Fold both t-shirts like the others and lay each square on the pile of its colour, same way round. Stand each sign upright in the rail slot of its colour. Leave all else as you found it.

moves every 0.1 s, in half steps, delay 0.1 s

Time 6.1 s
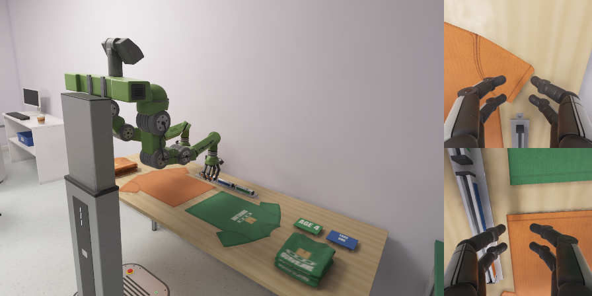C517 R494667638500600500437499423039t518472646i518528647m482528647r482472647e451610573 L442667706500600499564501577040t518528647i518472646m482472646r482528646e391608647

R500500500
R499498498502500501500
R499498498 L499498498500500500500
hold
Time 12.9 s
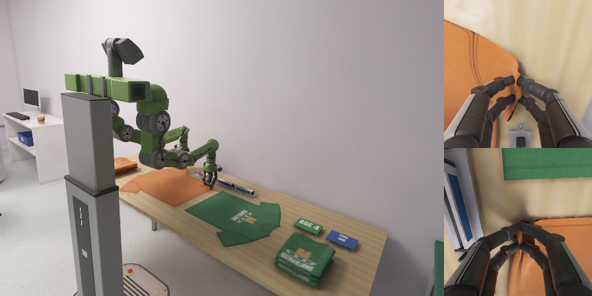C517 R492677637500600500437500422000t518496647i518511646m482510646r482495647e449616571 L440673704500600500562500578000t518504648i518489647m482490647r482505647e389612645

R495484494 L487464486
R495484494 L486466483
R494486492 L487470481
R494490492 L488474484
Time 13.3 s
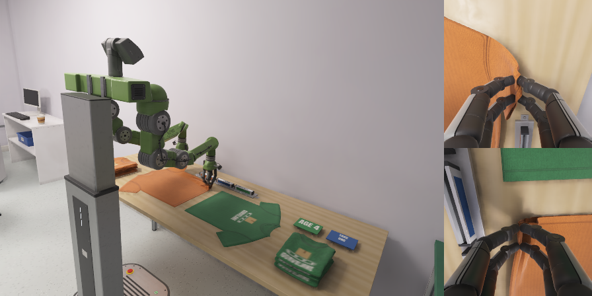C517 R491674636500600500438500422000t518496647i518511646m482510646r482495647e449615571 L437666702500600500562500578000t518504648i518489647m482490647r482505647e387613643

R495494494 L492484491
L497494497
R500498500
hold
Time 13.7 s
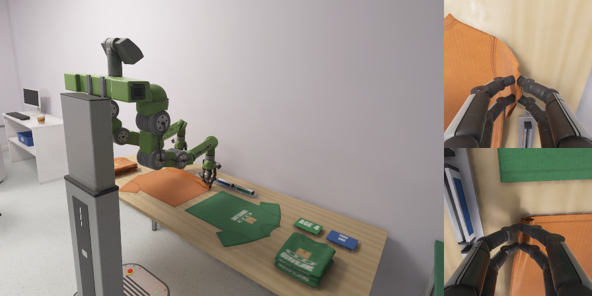C517 R490673635500600500438500422000t518496647i518511646m482510646r482495647e448615570 L436663700500600500562500578000t518504648i518489647m482490647r482505647e386613641

hold
hold
hold
hold
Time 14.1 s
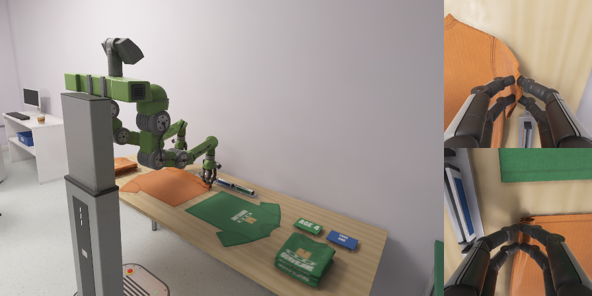C517 R490673635500600500438500422000t518496647i518511646m482510646r482495647e448615570 L436663700500600500562500578000t518504648i518489647m482490647r482505647e387613641

hold
hold
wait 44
R497496495502500499500 L494490492502500499500
R496492493503500497500 L488482484503500497500
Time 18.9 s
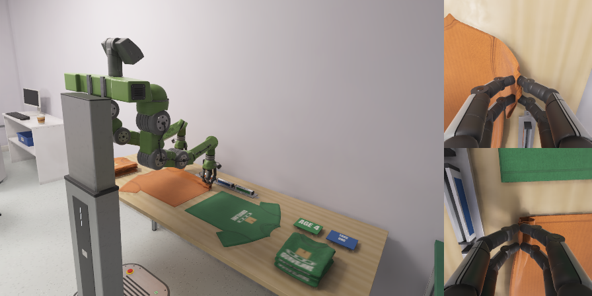C517 R490673635500600500438500422000t518496647i518511646m482511647r482496647e448615570 L436663700500600500562500578000t518504648i518489647m482490647r482505647e387613641

R492490491505500497500 L483474478506500495500
R490488491506500495500 L482474478506500495500
R491488489506500495500 L480474475506500495500
R493490489506500495500 L479474473506502495500
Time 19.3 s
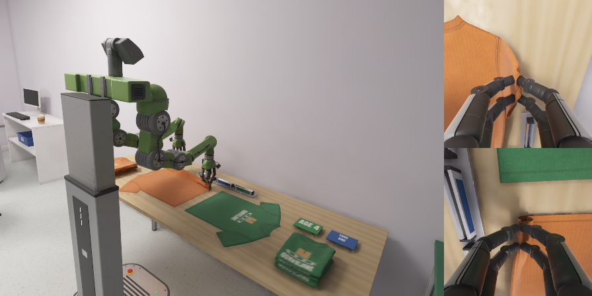C517 R489671634503600503438504422000t518496647i518511646m482511647r482495647e446616567 L433658696503600504562495579000t518504647i518488647m482490647r482505647e383615637

R491492487506500495500 L476476470506502495500
R489492486508500494500 L474480467506500495500
R487492486509500492500 L472488462508500494500
R486494483509500492500 L468492459508500494500
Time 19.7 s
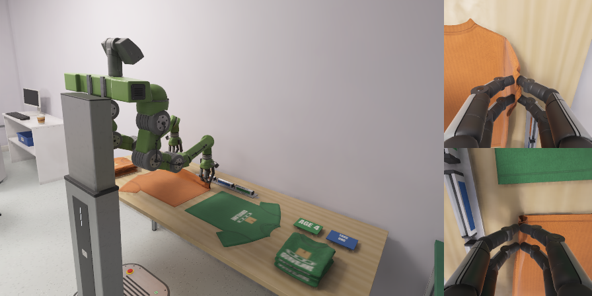C517 R488669632506599508438510422000t518496647i518511646m482511647r482495647e443618562 L428654691507599508562489578000t518504647i518488647m482490647r482505647e377618630

R484496483511500493500 L466498459509500492500
R487498481511500491500 L465500456511500491500
R485498481512500489500 L462500453513500491500
R483498478514500489500 L460500451511500491500
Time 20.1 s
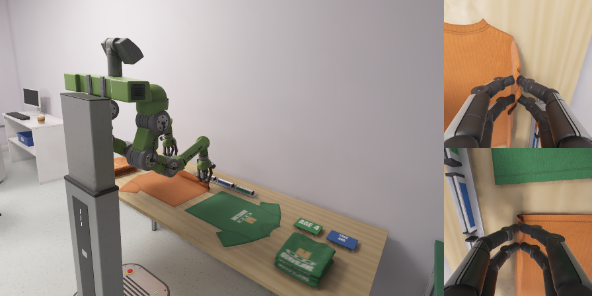C517 R485668629513598515439520423000t518496647i518510646m482511647r482495647e438621554 L422653682513598516561479576000t518505648i518489647m482490646r482505647e368625619

R483500478514500489500 L460502451512500489500
R483502478514500489500 L460506451514500489500
R482506478514500489500 L460516451513500491500
R480508475514500489500 L460528451511500491500
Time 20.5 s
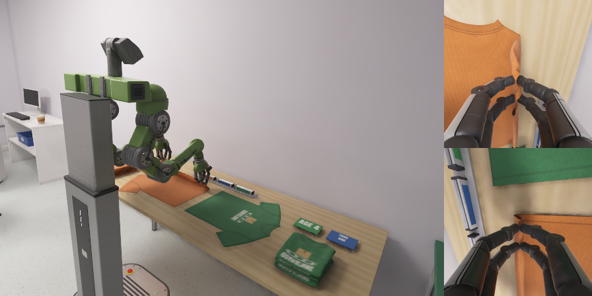C517 R482668625520595525441532426000t518496647i518510646m482511647r482495647e431624544 L414653672521594526559467574000t518505648i518489647m482490646r482505648e356632605

R482512476512500489500 L462536453511500491500
R483514478511500491500 L465538456511500491500
R485514481511500491500 L468538459511500491500
R484512483513500491500 L471536464511500491500
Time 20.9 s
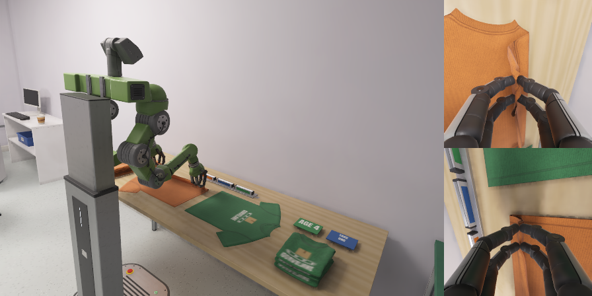C517 R479671620527590533444543429000t518496647i518510646m482511647r482495647e425627533 L406660663527590534556457570000t519505648i518489646m482490646r482505648e343636590

R486512483511500493500 L476534470511500493500
R490512485509500492500 L481534473509500492500
R491512489508500494500e485490466 L483532478509500492500
R492512491508500494500 L485530481508500494500
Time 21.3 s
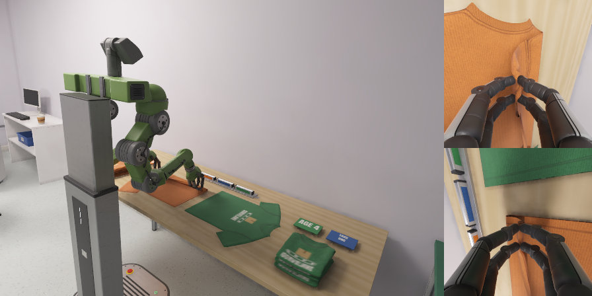C517 R476673617532586540446551433000t518496647i518510646m482511647r482496647e421628524 L401667656532586540554449567000t519505648i518489646m482490647r482505648e331635577

R492512491508500494500 L486526485506500493500
R494510492507500496500 L489524488506500495500
L494514492
hold
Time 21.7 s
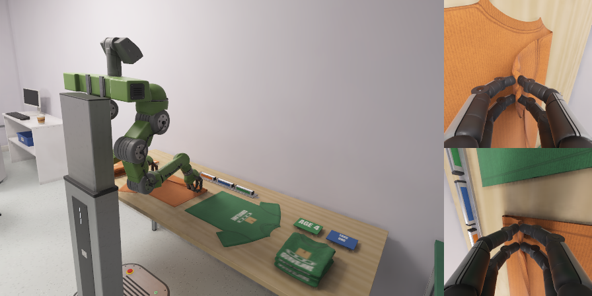C517 R474675615535582544448557436000t518496647i518510646m482511647r482496647e418626519 L398673653536582544551443564000t519505648i518490646m482490647r482505648e324633570

R500500500
hold
hold
hold
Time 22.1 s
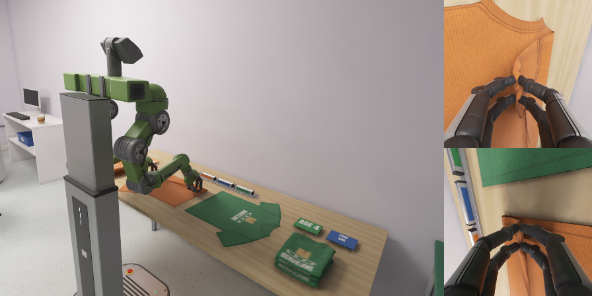C517 R475675615536582545448557436000t518496647i518510646m482511647r482496647e418627518 L398673653536582545551443564000t519505648i518490646m482490647r482505648e323632570

R500500500501500498500 L500500500
R502502501 L502500501
hold
R500500500
hold
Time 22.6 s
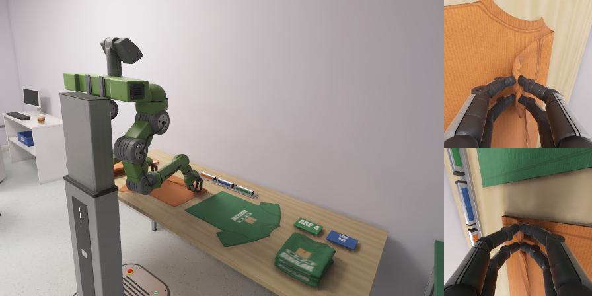C517 R475676615536582545449558436000t518496647i518510646m482511647r482496647e418627518 L398674653536582545551443564000t519505648i518490646m482490647r482505648e323633570

hold
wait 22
Ri500464478m500464477r500536475 L498504499t500472482i500537477m500536477r500463473
R499500498t500516489i500475486m500475485r500524484 L497506497t500483489i500526486m500525486r500475484
R497502497t500494497i500498496m500498496r500498496 L497506495t500505497i500502497m500502497r500501496
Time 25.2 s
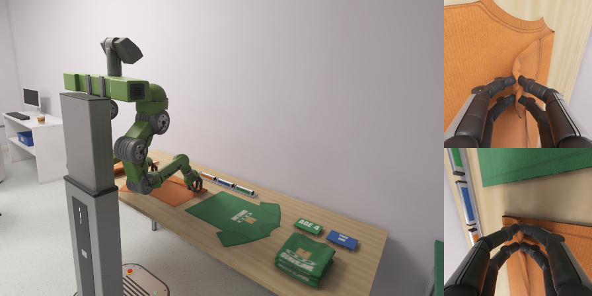C517 R475676615536582545449558436000t518496647i518510646m482511647r482495647e418627518 L398674653536582545551443564000t519505648i518490646m482490647r482505648e323633570

R497502495t500480499i500515500m500515499r500479499e499508498 L497504495t500519499i500485500m500484500r500521499e496496499
R497500495t500477500i500520501m500519501r500476500e499510498 L495502494t500522499i500480501m500480500r500524499
R497498497499500502500t500481501i500520502m500519502r500477501 L495500494t500519500i500480502m500480501r500522501
R495496496498500501500t500492501i500509501m500508501r500490501 L495500494498500501500t500508500i500491501m500491501r500510501
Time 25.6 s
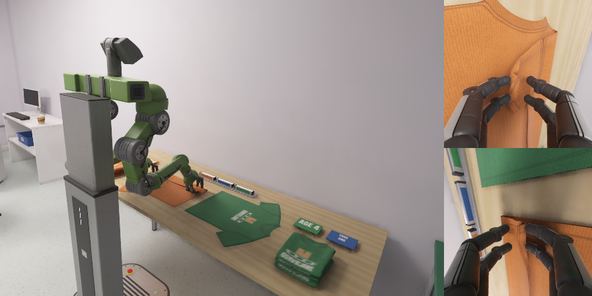C517 R474676614536582545449557436032t518475646i518523646m482524646r482477646e418628517 L397675652536582545551443564032t519525646i518477646m482476646r482523646e322632569

R495494494497500503500t500499500 L493498494t500501500i500498500m500498500r500502500
R496494493495500503500r500501500 L494496492497500503500
R494492492494500505500t500501500i500499500r500501500 L492494491494500505500m500501500r500499500
R492488491494500507500e503502505 L491490489492500506500e504498501
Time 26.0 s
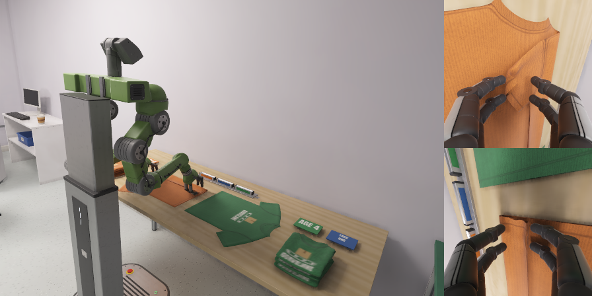C517 R473675613534584542448555435041t518472646i518529646m482528646r482471646e418627517 L396674650534584543552445565041t519528646i518472647m482471646r482528646e321632569

R491484489492500506500e502506507 L489488486492500506500
R489482486489500507500e503504505 L488484484491500508500
R486480483489500507500e503500505 L485480481491500508500
R485476481491500508500e501496502 L483476478489500507500e503502503
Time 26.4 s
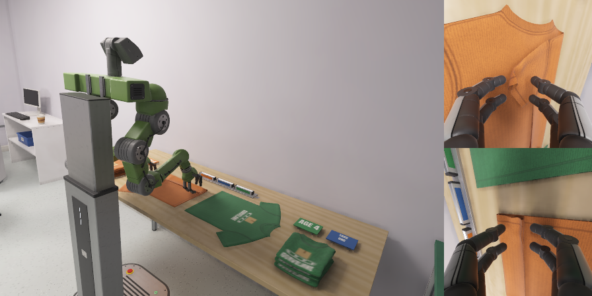C517 R471672610530588537445548432040t518472646i518528646m482528646r482472646e418628518 L394671647530588538555452568041t519528646i518472646m482472647r482528647e322631569

R483476480491500508500e501500502 L482476478489500507500e503506503
R489484486e501502502 L488484484e501504502
Re501500502
R501502498498500501500 L500500500
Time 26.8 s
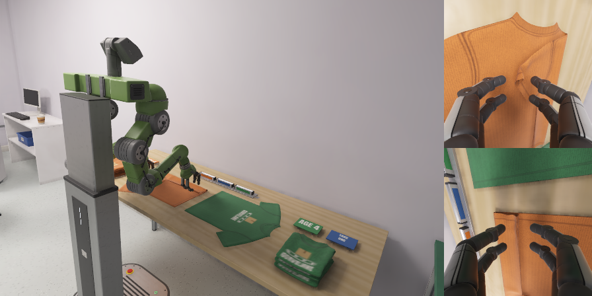C517 R468668607527590534443543430040t518472646i518528646m482528646r482472646e418628518 L391668643527590533556457571041t519528646i518472646m482472647r482528647e322630569

R500500500
hold
R499500498 L499500498
R493498489498500501500 L491498489497500503500
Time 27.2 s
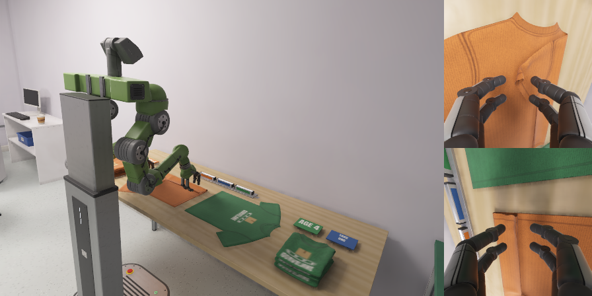C517 R468668607526591533443542429040t518472646i518528646m482528646r482472646e419627519 L391668643527591533556457571041t519528646i518472646m482472647r482528647e322630569

R485494481494500505500 L483496478494500507500
R478492475492500506500 L477494470491500508500
R476494470489500507500 L474492467489500507500
R474496467489500509500 L471494464489500507500
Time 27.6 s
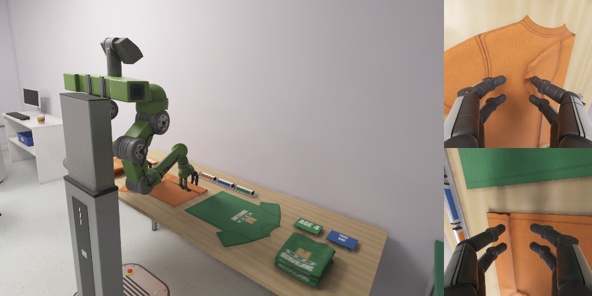C517 R464667602523593529442537428040t518472646i518528646m482528646r482472646e418626517 L387667638523593529558463573041t519528646i518472646m482472647r482528647e320629568

R472496467488500511500 L468496461489500509500
R471496464486500511500 L468496461486500511500
R471496464486500511500 L468498459486500513500
R470500462484500512500 L466500459486500513500
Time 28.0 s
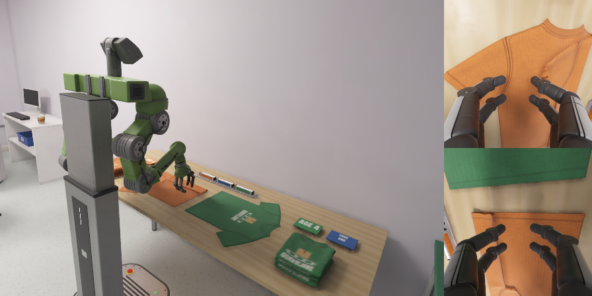C517 R458666595517596520440526425040t518472646i518528646m482528646r482472646e417623514 L380666630517596520560474576041t519528646i518472646m482472647r482528647e317625565

R470500462484500512500 L466500459486500513500
R468504461486500513500 L465504456486500511500
R466508459486500511500 L466508454486500511500
R466514459487500509500 L463514456486500511500
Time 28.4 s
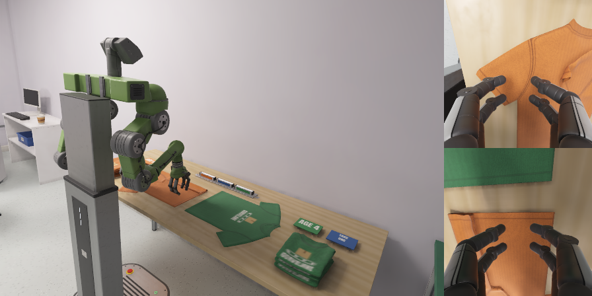C517 R451667586508599510438513423040t518472646i518528646m482528646r482472646e416620511 L372667620509599511562486577041t519528646i518472646m482472647r482528647e312621563

R470520462489500509500e500496487 L464520458489500509500e477492487
R476522468489500509500 L473522465489500509500
R482524476489500509500 L480524475489500509500
R488524484 L488524484492500506500
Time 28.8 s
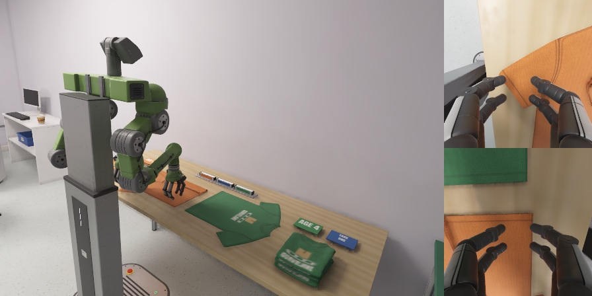C517 R445671578502600502437503422040t518472646i518528646m482528646r482472646e415619507 L365670612502600503562497578041t519528646i518472646m482472647r482528647e307618560

R494522492497500503500 L495522490
R495522494 L495522494
R495522496 L497522497
R499520498 L499520498
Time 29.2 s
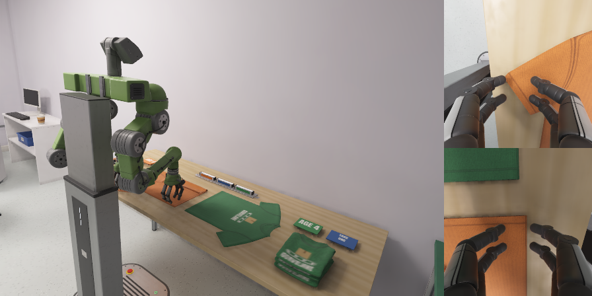C517 R443676576500600500437500422040t518472646i518528646m482528646r482472646e415620506 L364675610500600500562500578041t519528646i518472646m482472647r482528647e306618560

R500518500 L501518498
R500512500 L500510500
R500504500
hold
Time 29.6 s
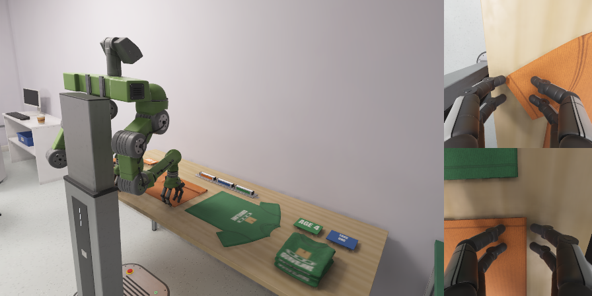C517 R443679576500600500437500422040t518472646i518528646m482528646r482472646e415621505 L364678609500600500562500578041t519528646i518472646m482472647r482528647e305618560

hold
R502504501 L500504500
R501508502 L499508502
R501510502e502514501 L501510502e503500497
R502510501e500514500 L502510501e501502502
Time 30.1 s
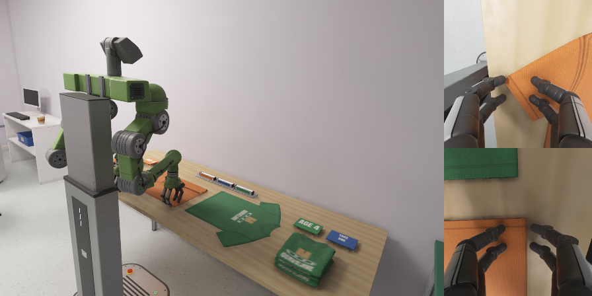C517 R443679576500600500437500422040t518472646i518528646m482528646r482472646e415621505 L363679609500600500562499578041t519528646i518472646m482472647r482528647e305618559

Re500508500
hold
Rr500499501
hold
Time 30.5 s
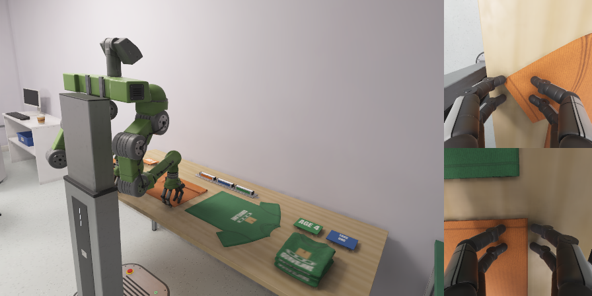C517 R443680576501600501438501422039t518473646i518528646m482528646r482473646e415623505 L364680609501600501562499578040t519528646i518472646m482472647r482528646e305618559

Rt500502500i500497500m500498500r500501501 Lt500498500i500503500m500503500r500498500
R500506500t500504500i500495500m500495500r500504501 L501504502t500496500i500505500m500505500r500495500
R501506502e503512505 L503504503t500496500e504502499
R503506503t500504500i500495500m500496500r500504500e502514507 L503504503t500496500i500505500m500505500
R503508503t500504500i500495500m500496500r500504500e502512509 L503504503t500496500i500505500m500505500r500496500e501502502
R503506503t500504500i500495500m500496500r500504500 L503504503t500496500i500505500m500505500r500496500
